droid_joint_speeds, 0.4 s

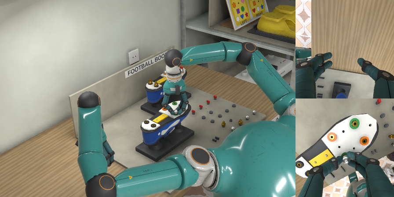R joints 149 36 -86 82 -60 92 1, 472 54 171, 0 -1 -100, -25 -97 1, 9, tips 0 -12 145, 12 13 146, -12 14 146. L joints 141 122 -83 114 -68 112 49, 349 457 177, 0 -1 -100, 91 41 0, 62, tips 0 40 145, 12 -39 146, -12 -39 147. Torso joints 332. Base. Camera -741 850 1076, 76 -42 -50, -51 -86 -5

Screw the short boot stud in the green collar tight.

[0.20, 0.02, -0.32, 0.01, 0.22, -0.19, 1.89, 1.00, 0.000, 0.000, 0.000, 0.000, 0.000, 0.000, 0.000, 0.000, 0.000, 0.00, 0.00, 0.00, 0.00, 0.00, 0.00, 0.00, 0.50, 0.000, 0.000, 0.000, 0.000, 0.000, 0.000, 0.000, 0.000, 0.000, 0.000, 0.000, 0.000, 0.000]
